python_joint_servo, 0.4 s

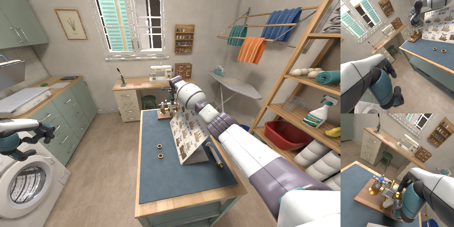R joints 74 16 -43 50 30 -68 25, 982 -190 188, -1 -1 -100, 100 -8 -1, 13, tips 24 33 133, 26 81 133, 9 53 90. L joints 100 96 -85 130 83 -60 19, 483 421 343, -1 0 -100, -95 30 1, 17, tips 24 -32 133, 25 -85 135, 8 -54 93. Torso joints 561. Base. Camera 124 -16 707, 79 -15 -59, -18 -98 0
right.servo_j([1.292, 0.280, -0.754, 0.873, 0.529, -1.186, 0.439])
right.gripper.move(0.013)
right.move_thumb(0.024, 0.033, 0.133)
right.move_index(0.026, 0.081, 0.133)
right.move_middle(0.009, 0.053, 0.090)
left.servo_j([1.745, 1.677, -1.486, 2.263, 1.450, -1.042, 0.323])
left.gripper.move(0.017)
left.move_thumb(0.024, -0.032, 0.133)
left.move_index(0.025, -0.085, 0.135)
left.move_middle(0.008, -0.054, 0.093)
torso.move(0.561)
base.move(0.000, 0.000, 0.000)

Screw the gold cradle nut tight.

right.servo_j([1.340, 0.268, -0.673, 0.685, 0.932, -1.103, -0.355])
right.move_index(0.027, 0.078, 0.136)
right.move_middle(0.009, 0.054, 0.093)
left.move_thumb(0.024, -0.033, 0.133)
left.move_middle(0.009, -0.054, 0.092)
